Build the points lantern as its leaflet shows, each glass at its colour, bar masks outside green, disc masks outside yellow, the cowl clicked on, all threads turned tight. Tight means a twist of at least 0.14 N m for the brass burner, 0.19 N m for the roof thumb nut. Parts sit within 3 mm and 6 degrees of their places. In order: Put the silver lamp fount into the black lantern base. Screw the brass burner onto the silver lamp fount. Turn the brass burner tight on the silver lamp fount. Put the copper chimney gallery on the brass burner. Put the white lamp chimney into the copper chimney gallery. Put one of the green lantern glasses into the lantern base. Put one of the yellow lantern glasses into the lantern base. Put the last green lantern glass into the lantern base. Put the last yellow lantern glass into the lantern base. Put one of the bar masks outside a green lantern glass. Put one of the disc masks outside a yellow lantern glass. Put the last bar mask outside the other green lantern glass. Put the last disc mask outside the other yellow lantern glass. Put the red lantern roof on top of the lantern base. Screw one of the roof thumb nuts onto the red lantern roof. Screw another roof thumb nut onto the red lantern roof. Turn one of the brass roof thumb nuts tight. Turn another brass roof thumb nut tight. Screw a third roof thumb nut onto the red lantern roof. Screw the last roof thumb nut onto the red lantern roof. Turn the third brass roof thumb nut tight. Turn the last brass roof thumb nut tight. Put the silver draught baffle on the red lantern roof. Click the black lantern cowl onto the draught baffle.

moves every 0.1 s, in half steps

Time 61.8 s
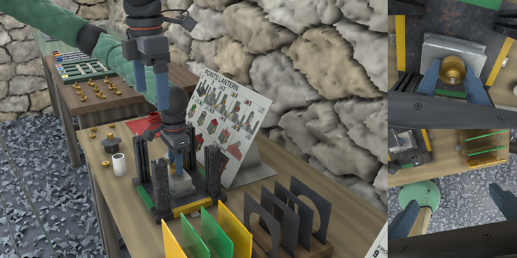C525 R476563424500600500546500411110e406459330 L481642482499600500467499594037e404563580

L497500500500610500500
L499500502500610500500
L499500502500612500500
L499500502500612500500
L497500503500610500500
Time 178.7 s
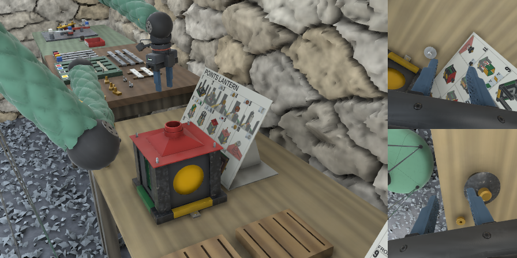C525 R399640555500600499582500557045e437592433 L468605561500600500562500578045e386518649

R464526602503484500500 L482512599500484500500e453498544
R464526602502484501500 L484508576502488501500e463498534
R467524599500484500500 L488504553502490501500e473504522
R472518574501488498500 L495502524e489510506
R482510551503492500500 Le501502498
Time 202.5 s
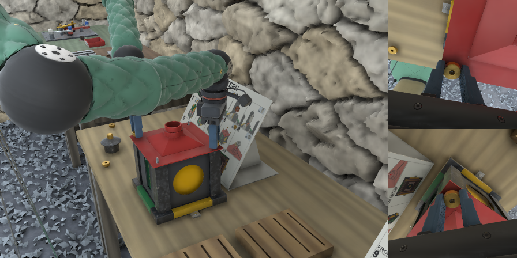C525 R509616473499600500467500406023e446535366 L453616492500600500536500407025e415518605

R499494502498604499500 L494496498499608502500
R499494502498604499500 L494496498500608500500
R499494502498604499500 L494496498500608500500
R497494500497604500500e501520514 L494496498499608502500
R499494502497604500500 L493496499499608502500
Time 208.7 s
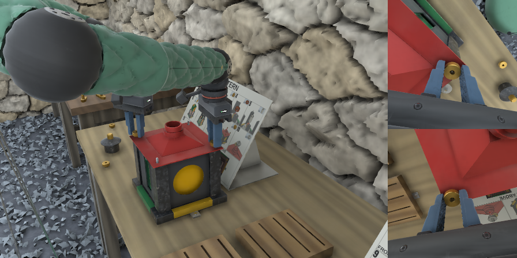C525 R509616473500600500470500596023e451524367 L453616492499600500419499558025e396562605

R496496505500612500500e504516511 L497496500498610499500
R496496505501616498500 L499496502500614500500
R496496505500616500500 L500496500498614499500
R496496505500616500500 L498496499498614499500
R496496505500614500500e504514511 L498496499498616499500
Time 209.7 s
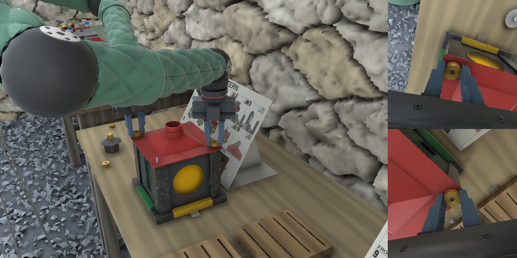C525 R509616473500600499598500479023e449529366 L453616492500600501590500543025e409533607

R496496505501614498500 L498494496497614500500
R496496505501614498500 L497494495497614500500
R496496505501616498500 L497494495497614500500
R496496505500616497500e502518513 L497494495499614502500
R496496505498614499500 L495494496499614502500
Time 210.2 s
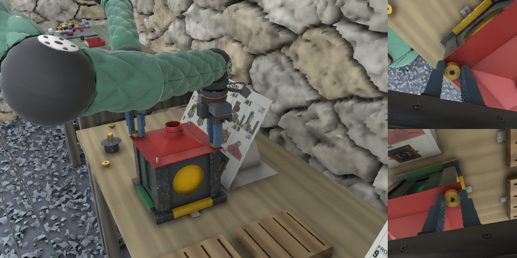C525 R509616473499600499532500405023e447532366 L453616492500600500583500445025e413522606

R497496503498614499500 L495494496499614502500
R497496503498616499500 L495494496499616502500
R497494503498614499500e501520511 L493494496499614502500
R497494503498612499500 L493494496499612502500
R497494503498616499500 L494494498499616502500
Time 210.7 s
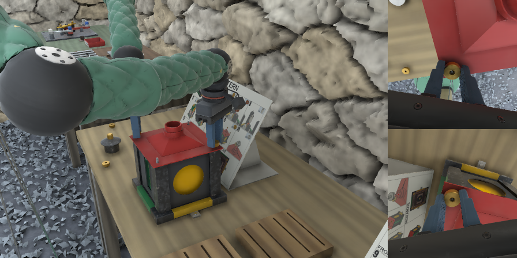C525 R509616473499600500443500418023e446535366 L453616492500600500504500400025e416514604

R497494503498614499500 L494494498500614500500
R497494503498614499500e499522513 L493494499500612500500
R497494503498614499500 L493494499500612500500
R497494503500604500500 L494494500500602500500
R496494502500570500500 L494494500500570500500
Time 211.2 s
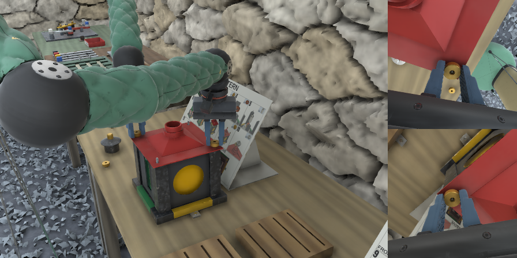C525 R509616473499600500401499511023e444540366 L453617492500600500415500448025e418507601

R496494502500538500500 L494494500500538500500
hold
hold
R497494503500500500513 L494494500500500500511
hold
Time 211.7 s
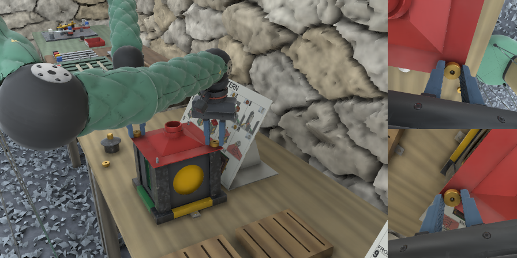C525 R509616473499600500402499521036e443541366 L453616492500600500410500457033e419506601

hold
hold
R497498500500496500500 L499498502500496500500
R497498500500462500500e511496509 L499498502500462500500
R497498500500420500500 L499498502500420500500
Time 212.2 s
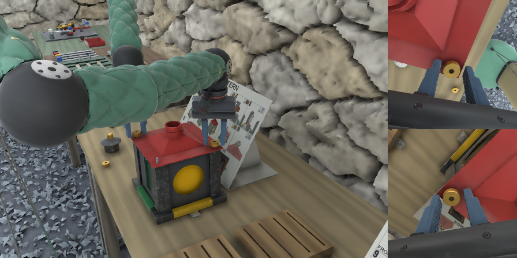C525 R509616473499600500400499503036e444540367 L453616492500600500419500441036e418506601

R497496500500394500500 L497498500500394500500
R496496502500388500500 L497496500500388500500
R497496500500388500500e512490511 L496496502500388500500
R497496500500388500500 L497496500500388500500
R497494500500386500500 L497498500500386500500
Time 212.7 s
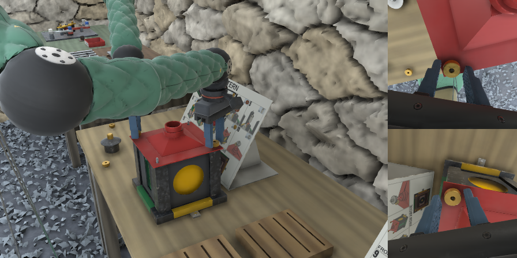C525 R509616474499600500446499416036e446536366 L453616492500600500509500400036e416513603

R497496500500386500500 L497498500500386500500
R500496500500388500500 L497498500500388500500
R497498500500388500500e512492511 L497498500500388500500
R497496500500386500500 L497498500500386500500
R497494500500388500500 L496496502501388498500
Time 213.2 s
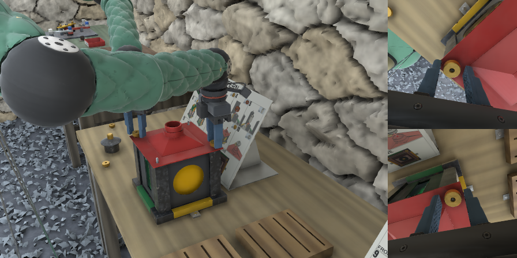C525 R509616473500600499545499411036e447532366 L453616492499600500590500456036e413522606

R496496502500388500500 L496496502501388498500
R496496502500386500500e512492511 L497496500500386500500
R497496500500386500500 L497498500500386500500
R499496502500388500500 L497498500500388500500
R497498500499388502500 L497498500501388498500
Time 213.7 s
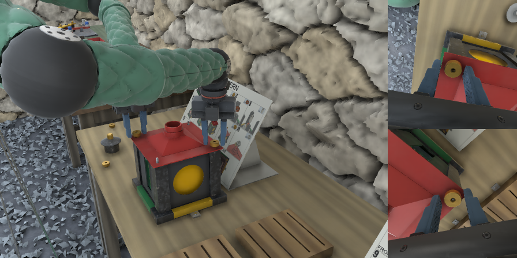C525 R509616473500600500600500493036e449529366 L453616492499600500583501555036e409533607

R497496500500386500500 L496498502501386498500e487542494
R499494502500386500500 L497498500501386498500
R496496502500388500500e512494513 L497496500500388500500
R496496502500386500500 L497498500500386500500
R497496500500388500500 L497498503500388500500
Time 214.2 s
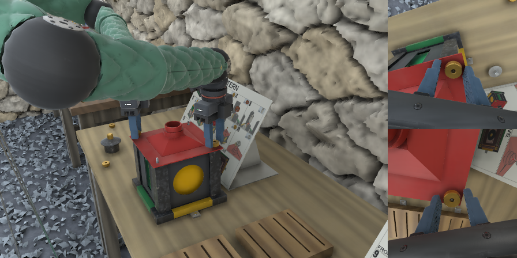C525 R509616474500600500557500582036e450526366 L453616492499600500495500600036e404545608

R497496500500388500500 L497498500501388498500
R497496500500386500500e511494512 L497496500501386498500
R497496500500388500500 L496496499500388500500
R499496502500388500500 L497498500500390500500
R497496500500416500500 L497498500501416498500
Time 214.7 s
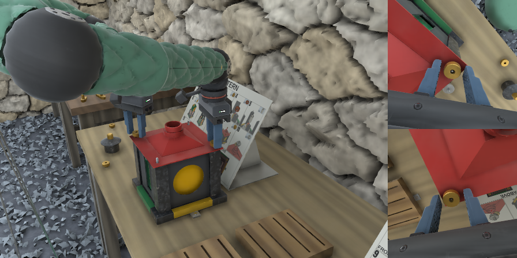C525 R509616474500600500460500591036e451524367 L453616492499600500412500548036e397560605

R497496500500450500500 L497498500501450498500
R497498500500476500500 L497498500500476500500
hold
hold
R497496500500500500464 L499496502500500500464
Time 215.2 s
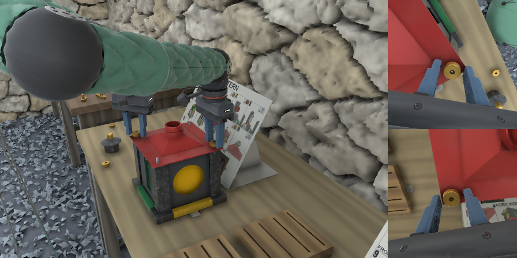C525 R509616474500600500446500584036e451523367 L453616492500600500406500533036e395564604

hold
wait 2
L497496500
hold
R495496503500504500500 L497496500500504497500
R495496503500538500500 L497496500498538499500
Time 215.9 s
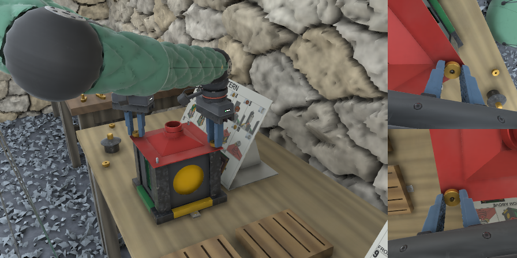C525 R509616473500600500446500584023e451523367 L453616492499600500406499534025e395564604

R495496503500582500500e505508510 L497496500498582499500
R495496503500606500500 L497496500498606499500
R495496503500614500500 L497496500498614499500
R495496503500612500500 L498496499498612499500
R495496503500614500500 L498496499500612497500
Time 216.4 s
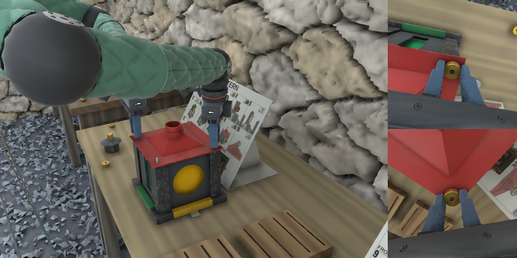C525 R509616473500600500522500597023e450525366 L452616492499600500459500591025e402550607

R496496505498614499500e504516511 L498496499498614499500
R496496505498614499500 L498496499498614499500
R496496505500616500500 L498496499498614499500
R496496505501616498500 L498496499498616499500
R496496505501614498500e504514511 L498496496498614499500
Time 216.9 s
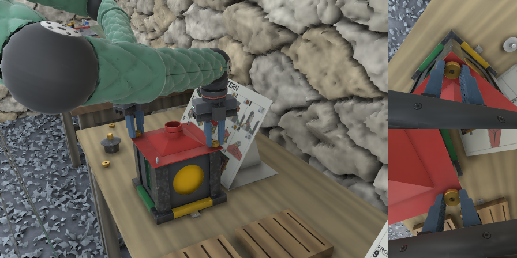C525 R509616473500600499598500521023e449528366 L453616492500600501566500575025e408536607

R496496505501614498500 L498496496497614500500
R496496505501614498500 L498496496497614500500
R496496505501616498500 L497496497497614500500
R496494505501614498500 L497496497497612500500
R496494505498612499500 L495496496499612502500
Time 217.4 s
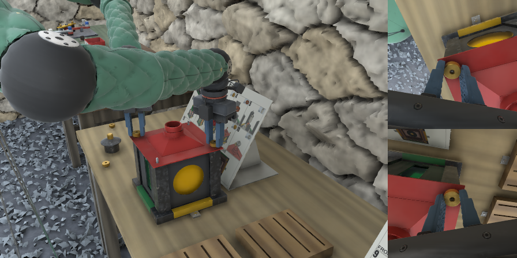C525 R509616473499600500568500427023e448531366 L453616492500600500598500482025e413525606

R496494505498616499500e502518513 L495496496499614502500
R497494503500616497500 L495496496499614502500
R497494503500614497500 L495496496499614502500
R497494503498612499500 L495496496500612500500
R497494503498612499500e502520513 L494494498500612500500
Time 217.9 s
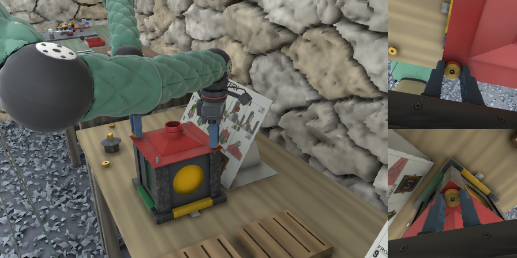C525 R509616473499600500481500402023e446535366 L453616492500600500544500410025e416515604

R497494503498614499500 L494494498500614500500
R497494503498614499500 L494494498499614502500
R497494503498614499500 L494494498499614502500
R497494503500614500500e499520513 L494494498500614500500
R496494502500612500500 L496494499500612500500
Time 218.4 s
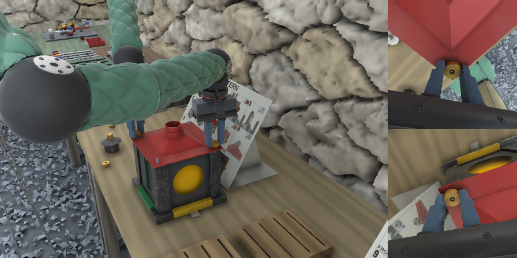C525 R509616473499600500403499477023e445538366 L453616492500600500436500423025e418508601

R496494502500586500500 L496494499500586500500
R496494502500552500500 L494494500500552500500
R496494502500524500500 L494494500500524500500
hold
hold
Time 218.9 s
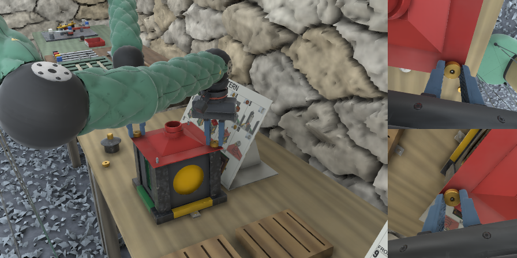C525 R509616473499600500402499521023e444540366 L453616492500600500409500458025e419505600

R496494502500500500513 L494494500500500500511
hold
hold
L499498502
R499498502498496499500 L500498503500496500500
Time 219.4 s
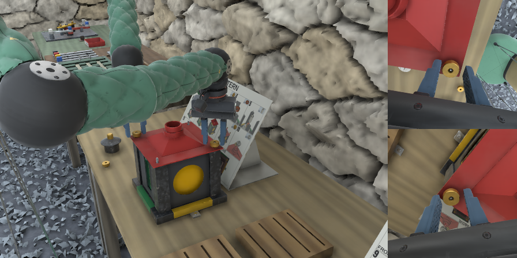C525 R509615473499600500402499521036e444540366 L452616492500600500409500459036e419505600

R499498502500466500500 L499498502500464500500
R499498502500426500500 L499498502500424500500
R497496500500402500500e513488509 L497498500500402500500
R497494500500396500500 L497496500500396500500
R497494500500396500500 L496496502500394500500
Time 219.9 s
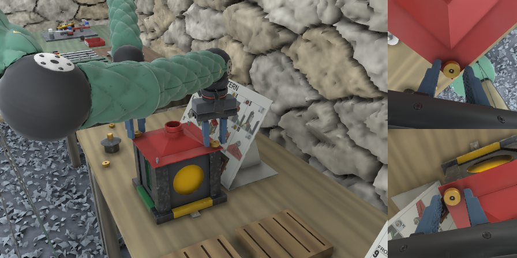C525 R509616474499600500409499459036e445537366 L453616492499600500452500412036e418509602

R497496500500396500500 L497498500500396500500
R497496500500394500500 L496498499500396500500
R497498500500394500500e512492511 L497498500501394498500
R497496500500396500500 L497498500501394498500
R498494499500396500500 L497496500500394500500
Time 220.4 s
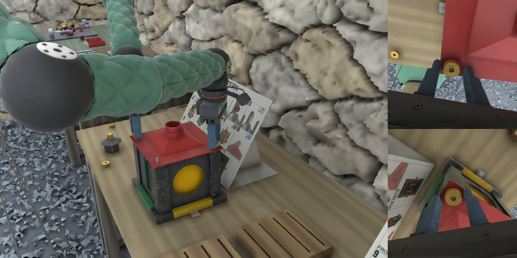C525 R509616474500600499481499402036e447534366 L453616491500600500545501411036e416516604

R497496500500396500500 L496496502498394499500
R496496502500398500500 L496498502500398500500
R496496502500396500500e512492511 L497498500500398500500
R499496502500394500500 L497498500501394498500
R499496502500396500500 L497496500501394498500
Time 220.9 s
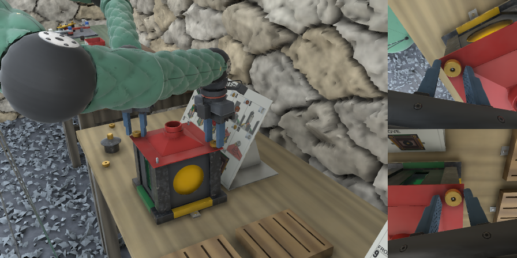C525 R509616474500600500569500428036e448531366 L453616492500600500599500485036e412525606

R497498500499396502500 L497496500500394500500
R497496500500396500500 L497498500500396500500e489538498
R496496502500396500500 L497498503501396498500
R497496500500396500500e512492511 L497496500501398498500
R499496502500398500500 L497498500500396500500
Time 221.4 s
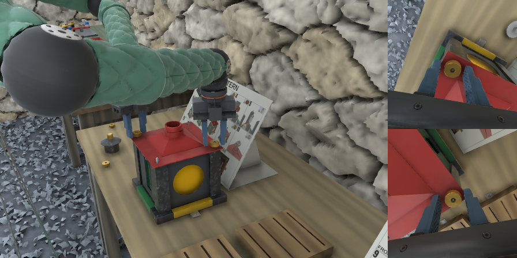C525 R509616473500600499600500506036e449528366 L453616492500600500575500566036e409535607

R497494500500422500500 L497498500500396500500
R497496500500450500464 L496498502500394500500
R497496500500478500500 L497498500501396498500
R497496500500492500500 L497498500501398498500
L497496500501422498500
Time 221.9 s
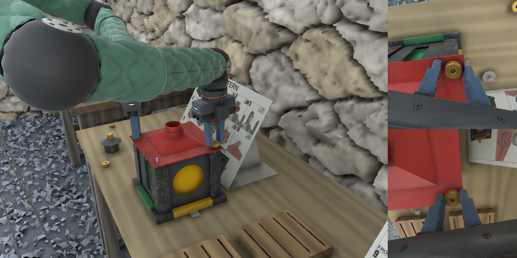C525 R509616473500600500584500554023e450527366 L453616492500600500481500598036e403548607

L497496500500450500500
L497498500500478500500
L499498502500492500500
hold
L497496500500500500464
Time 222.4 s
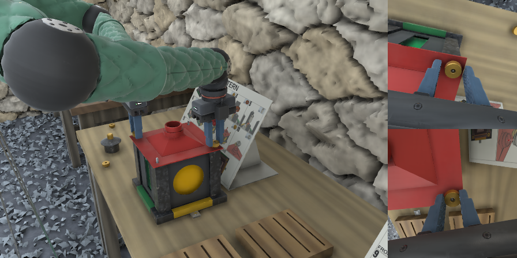C525 R509616473500600500584500554023e450527366 L453616492500600500458500591036e402551607

hold
hold
hold
L498498499498504499500
L498498499498536499500
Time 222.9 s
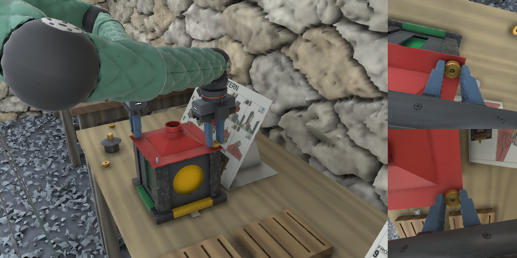C525 R509616473500600500584500554023e450527366 L453616492499600500458499591025e402551607

R499496502500504500500 L498498499498576499500
R499496502500536500500 L498498499498598499500
R499496502500578500500 L498498499498602499500
R497496500498602499500 L498498499498604499500
R497496500498610499500e502514510 L497498497498606499500
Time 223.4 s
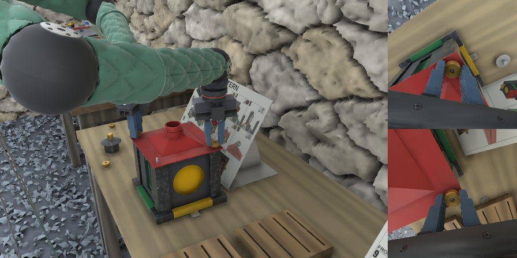C525 R509616473500600500599500510023e449529366 L453616492500600501538500592025e407540607

R496496502498610499500 L497496497497606500500
R496496502500608500500 L497496497497606500500
R496496502500608500500 L497496497497606500500
R496496502498610499500e502516510 L497496497497606500500
R494496500498610499500 L497496497499606502500
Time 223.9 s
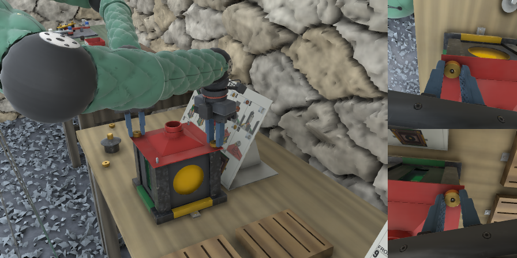C525 R509616473499600500563500422023e448531366 L453616492500600500597500522025e411528607

R493496502498610499500 L497496497499608502500
R493496502498606499500 L497496497497604500500
R495496503500608500500 L497496497497604500500
R495496503500608500500e502518513 L495496496499606502500
R495496503500608500500 L495496496500606500500
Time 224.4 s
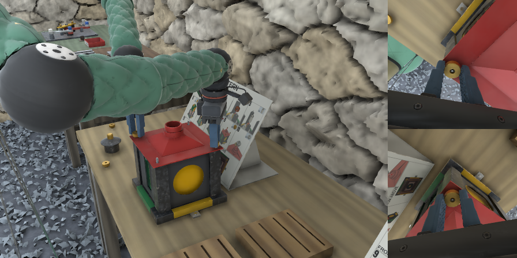C525 R509616473500600500469500405023e446534366 L453616492500600500574500433025e414519605

R495496503500610500500 L495496496500608500500
R493496505500610500500 L495496496499606502500
R493496505500608500500 L494496498499604502500
R495496506500608500500e501520514 L498496499498604499500
R495496506500586500500 L498496499498582499500
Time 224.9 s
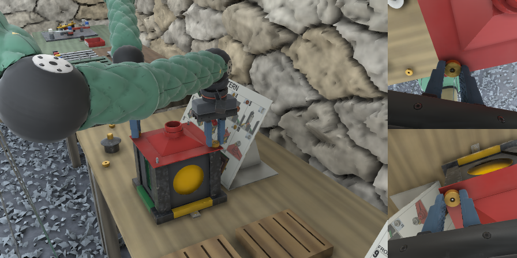C525 R509616473500600500404500473023e445538366 L452616492500600500489500401023e417512603

R496496505500556500500 L498496499500552500500
R496496505500530500500 L497496497500528500500
hold
hold
R496496502503504500513 L497496497498506499514
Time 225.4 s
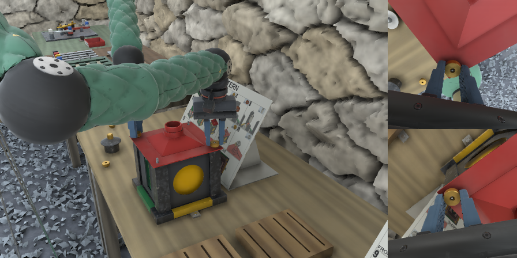C525 R509616473500600499400500497024e445539367 L453616492499600501467500406023e417510602

hold
hold
hold
L497496503500500500500
R495482503498498499500 L496482507500496500500
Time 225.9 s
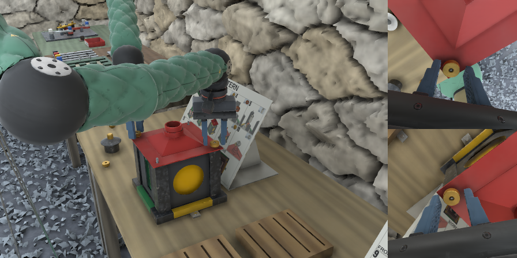C525 R509616473500600501400500498037e444539366 L453616492500600500465500406037e417510602

R489462506498494499500 L492466515500492500500
R477442511500484500500 L482460532500482500500
R463436518500472500500 L474468551500470500500
R455440524500464500500 L472482563500464500500
R452454527499462502508 L470500564500462500508
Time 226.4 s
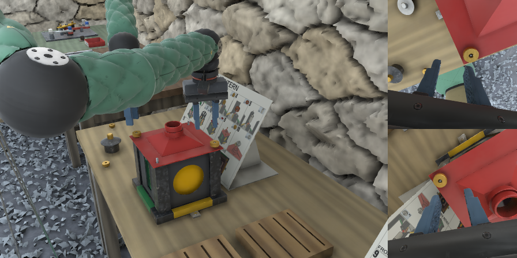C525 R502603477500600500402500480037e445535365 L449609501500600500484500401037e413505613

R451468526499462502500 L470512564500462500500
R451476526500462500500 L470518564500462500500
R452484524500464500500 L471520560500464500500
R451488526500462500500e511502515 L470522562500462500500e469516547
R451492526502462501500 L470520562500462500500
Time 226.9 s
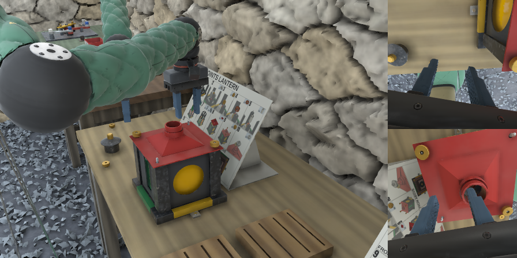C525 R490598484500600500415500448045e446534366 L441614518500600500519500402045e405508628

R451494526502462501500 L470520564500462500500
R449498527500464500500 L470522562500464500500
R449500527500462500500 L470524564500462500500
R451502526500462500500 L472522563500462500500
R451506526500462500500 L472522563500462500500
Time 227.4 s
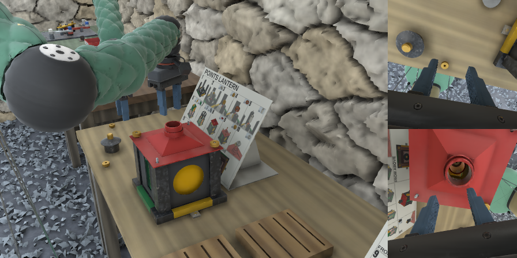C525 R478598491500600500438500421045e447536368 L434621535500600499552499414045e393513642

R451508526500464500500 L472520563502462501500
R452510524499464502500 L470522562502464501500
R451514526499462502500 L469522563500462500500
R451516526500462500500 L472522563500462500500e450516542
R451516526500462500500 L470522564500462500500
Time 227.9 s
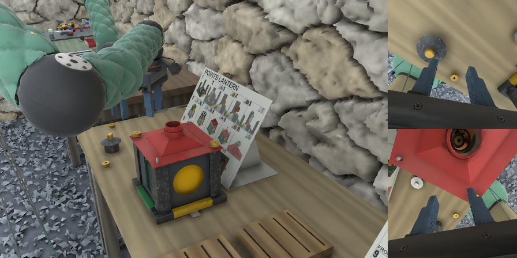C525 R465602498499600500468500405045e449540373 L428627551500600500578500437045e379518655

R451518526500462500500 L470522564501462498500
R451520526500462500500e512518529 L470522562501464498500
R451520526500464500500 L471520560500464500500
R452522524500464500500 L472522563500462500500
R451526526500462500500 L470522564500462500500
